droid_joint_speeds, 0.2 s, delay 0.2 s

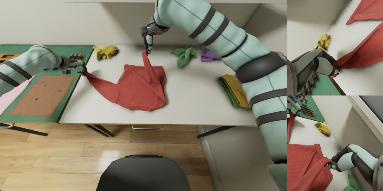R joints 97 40 -50 89 93 -102 73, 622 -19 969, -1 0 -100, 92 40 -1, 0, tips 13 29 106, 18 42 106, 3 41 106. L joints 62 75 -45 87 97 -60 19, 635 350 809, 0 0 -100, -92 39 0, 0, tips 14 -30 105, 18 -43 106, 3 -38 105. Torso joints 132. Base. Head 0 41. Camera 221 2 1222, 53 0 -85, 0 -100 0

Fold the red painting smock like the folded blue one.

[0.00, -0.32, -0.12, -0.19, -0.25, 0.14, 0.05, 1.00, 0.000, 0.000, 0.000, 0.000, 0.000, 0.000, 0.000, 0.000, 0.000, 0.00, 0.00, 0.00, 0.00, 0.00, 0.00, 0.00, 1.00, 0.000, 0.000, 0.000, 0.000, 0.000, 0.000, 0.000, 0.000, 0.000, 0.000, 0.000, 0.000, 0.00, 0.00, 0.00]
